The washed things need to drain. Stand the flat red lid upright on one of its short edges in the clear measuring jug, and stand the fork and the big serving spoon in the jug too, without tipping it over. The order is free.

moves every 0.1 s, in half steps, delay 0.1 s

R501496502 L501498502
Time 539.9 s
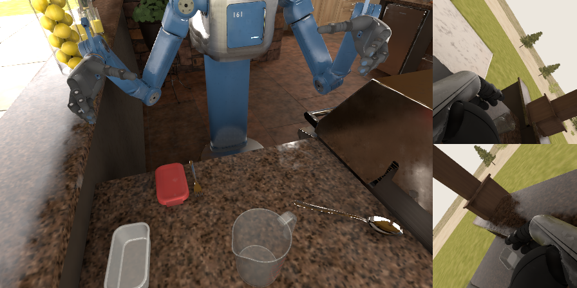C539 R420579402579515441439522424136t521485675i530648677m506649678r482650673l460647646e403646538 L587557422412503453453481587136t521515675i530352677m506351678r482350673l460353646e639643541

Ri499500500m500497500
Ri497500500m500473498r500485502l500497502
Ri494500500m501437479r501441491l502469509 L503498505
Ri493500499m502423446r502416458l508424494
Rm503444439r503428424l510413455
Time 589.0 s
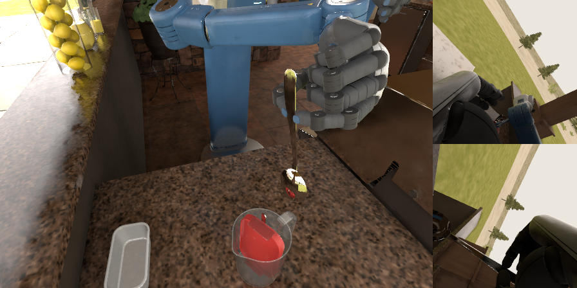C539 R522550318414520452548494412000t525552654i526580657m509562597r486558587l469557579e469542435 L588522423412503453454481587136t521515675i530352677m506351678r482350673l460353646e639608541

hold
hold
R500496502500500500500
R496498501
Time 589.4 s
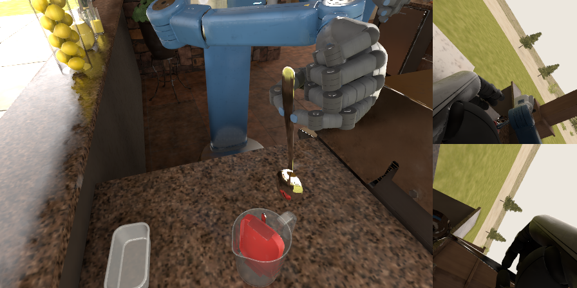C539 R522549318414518451548495413000t526552654i526579656m509562597r486558587l469557579e467541435 L588522423412503453454481587136t521515675i530352677m506351678r482350673l460353646e639608541

R488498497
R477502493
R470506489
R468516488
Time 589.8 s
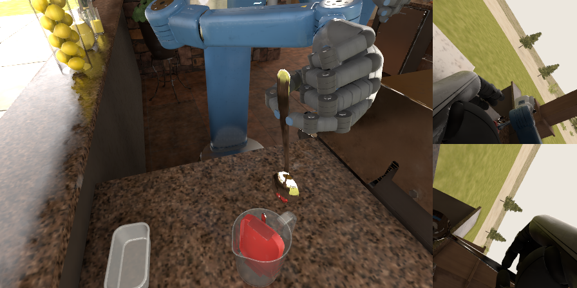C539 R518550316414518452548495413000t526552654i526579656m509562597r486558587l469557579e465542435 L588522423412503453454481587136t521515675i530352677m506351678r482350673l460353646e639608541

R477534493
R488552499
R497564503
R499566504
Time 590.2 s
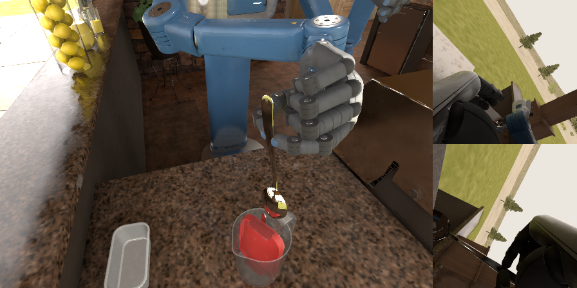C539 R515559314414518452548495413000t526552654i526579656m509562597r486558587l469557579e463545436 L588522423412503453453481586136t521515675i530352677m506351678r482350673l460353646e639608541

R501568504500498502500e519524506
R505572505499498504500
R510578509499500506500
R516584512498500510500
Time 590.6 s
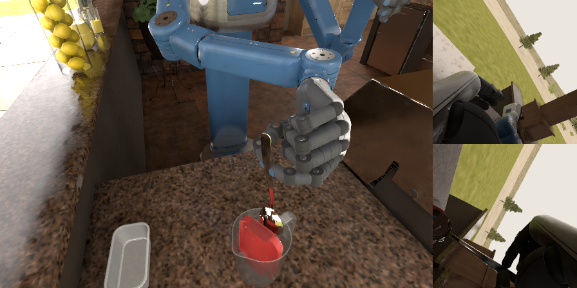C539 R516574315414516451549496413000t526552654i526579656m509562597r486558587l469557579e465551438 L588522423412503453453481586136t521515675i530352677m506351678r482350673l460353646e639608541

R521586515497498514500
R519584515497498512500
R509568514498498510500
R495550513497500505500
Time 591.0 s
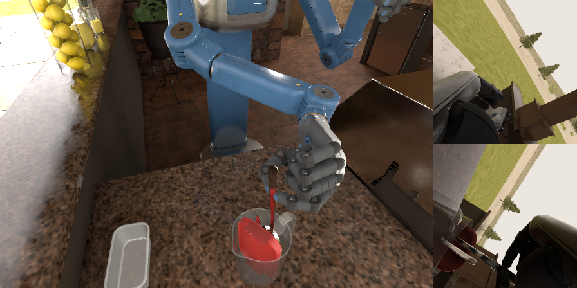C539 R520593317413508451549498413000t526552654i526579656m509562597r486558587l469557579e474559442 L588522422412503453453481586136t521515675i530352677m506351678r482350673l460353646e639608541

R482530514e505510505
R476520515500498500500
R475512511
R482510508
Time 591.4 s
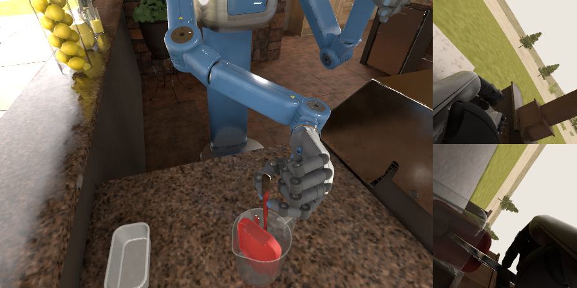C539 R517600319413506450550498413000t526552654i526579656m509562597r486558587l469557579e473563444 L588522423412503453454481587136t521515675i530352677m506351678r482350673l460353646e639608541

R491502504t499504498i500497499
R495498503
hold
hold
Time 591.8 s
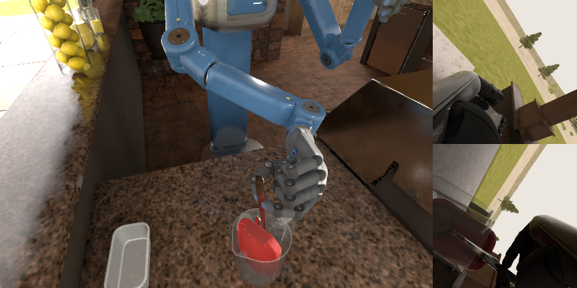C539 R516601320413506450550498413000t526552654i526579656m509562597r486558587l469557579e470564444 L588522423412503453453481586136t521515675i530352677m506351678r482350673l460353646e639608541

Rt499503499
Rt500501500i500499500
Rt500499500i500501500
hold
Rt500499500i500501500
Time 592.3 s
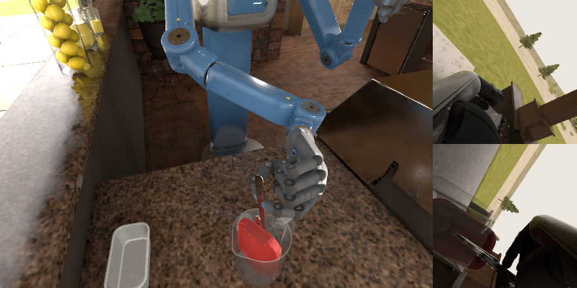C539 R516601320413506451549498413000t526551655i526580656m509562597r486558587l469557579e470564444 L588522423412503453454481587136t521515675i530352677m506351678r482350673l460353646e639608541

Rt500498500i500502500
Rt500496500i500504500
Rt499492500i499508500m500500502r500499502l500499502
Rt499493500i499509500m500499504r500500503l501499503
Rt499496500i499506500m500499505r500500503l501498504
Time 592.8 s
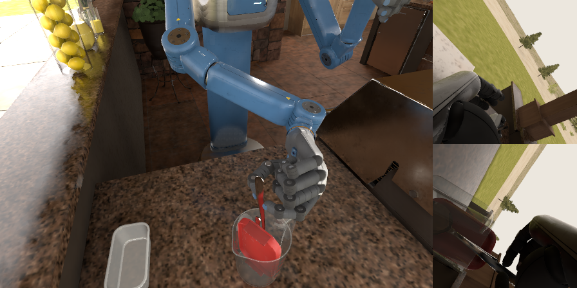C539 R516601320413506451549498413008t526545655i526586656m509562599r486558588l469556580e470564444 L588522423412503453454481587136t521515675i530352677m506351678r482350673l460353646e639608541

Rm500499505r500500503l501500502
Rm500500504r500500503l500500503
hold
Rr500499502
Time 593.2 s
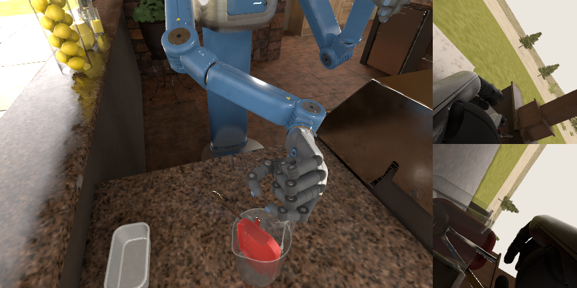C539 R516601320413506451549498413012t525542655i525590656m509561604r486558591l470556583e470564444 L588522423412503453454481587136t521515675i530352677m506351678r482350673l460353646e639608541

Rl501500501
Rr500499501
hold
R499496504
R508484508
R519468515
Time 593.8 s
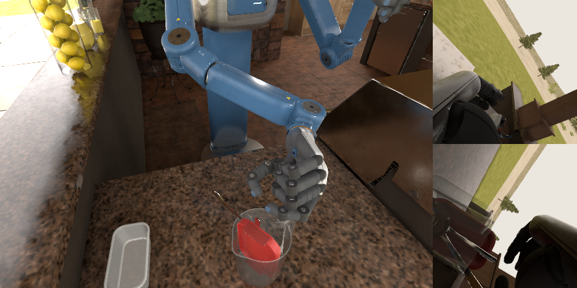C539 R516600320413506450550498413012t525542655i525590656m509561605r486557594l470555585e470563444 L588522422412503453454481587136t521515675i530352677m506351678r482350673l460353646e639608541

R532448520
R540432524500502498500t499498500i499502500
R539416517504502491500t499495500i499505500
R534406506506500483500t499492500i499509500e519458482
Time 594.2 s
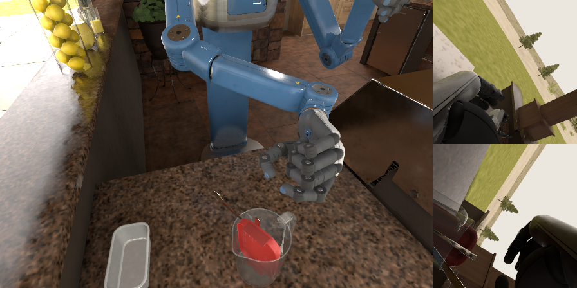C539 R524589324413507450550498413013t524542655i524591656m509561605r486557594l470555585e471561443 L588522423412503453454481587136t521515675i530352677m506351678r482350673l460353646e639608541

R524396493508500475500t498490502i498510502e511448480
R517394488511500470500t495489509i498510509
R512400484512500466500t495493509i498508510
R508408483512500464500t498496506
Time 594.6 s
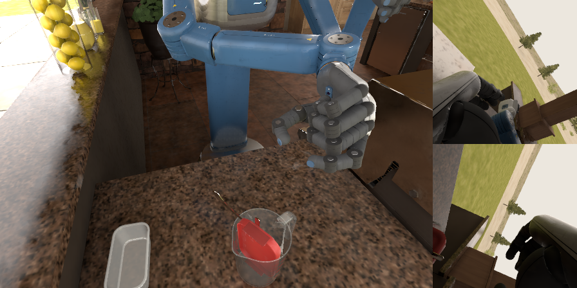C539 R530566321418530452549494413034t520528662i522605665m509561605r486557594l470555585e471549438 L588522423412503453454481587136t521515675i530352677m506351678r482350673l460353646e639608541

R502416482512500464500t501498503
R496420481510500465500
R493434484509500471500
R492448490505500479500e504470493
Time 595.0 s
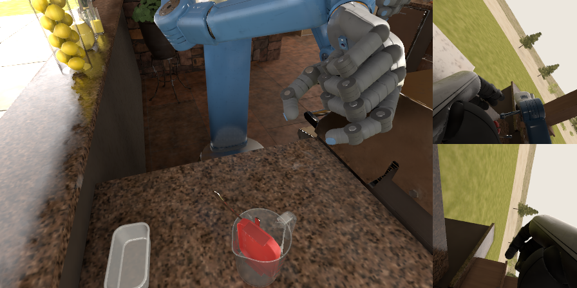C539 R531553318427552455547491412037t521526665i522607667m509561605r486557594l470555585e472543436 L588522423412503453454481587136t521515675i530352677m506351678r482350673l460353646e639608541

R495472497e503478495
Re507490497
R500498502500498500500
hold
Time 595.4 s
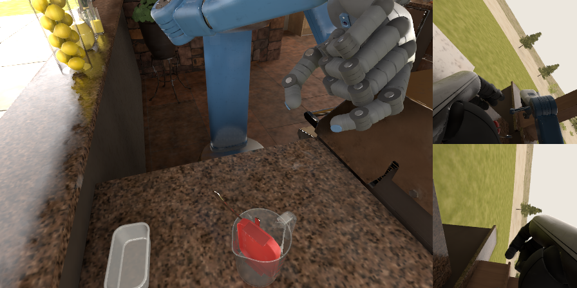C539 R530549316431557456547489412037t521526665i522607667m509561605r486557594l470555585e471538435 L588522423412503453454481587136t521515675i530352677m506351678r482350673l460353646e639608541

hold
hold
hold
R497498503
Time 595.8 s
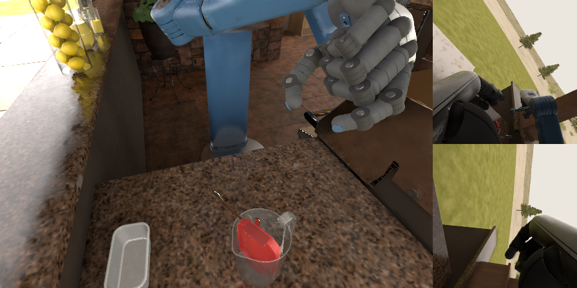C539 R530548316431557456547489412037t521526665i522607667m509561605r486557594l470555585e471539435 L588522423412503453454481587136t521515675i530352677m506351678r482350673l460353646e639608541

hold
hold
hold
hold
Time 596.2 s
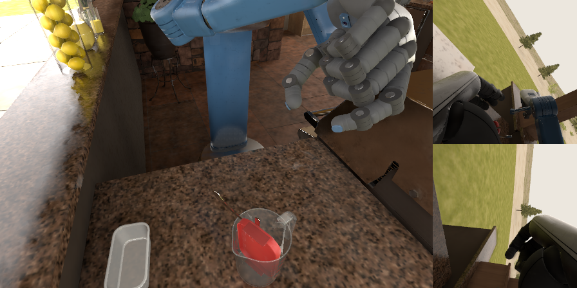C539 R530549316431557456547489412037t521526665i522607667m509561605r486557594l470555585e471539435 L588522423412503453454481587136t521515675i530352677m506351678r482350673l460353646e639608541

hold
hold
hold
hold
hold
hold
hold
hold
hold
hold
hold
R497498503
done
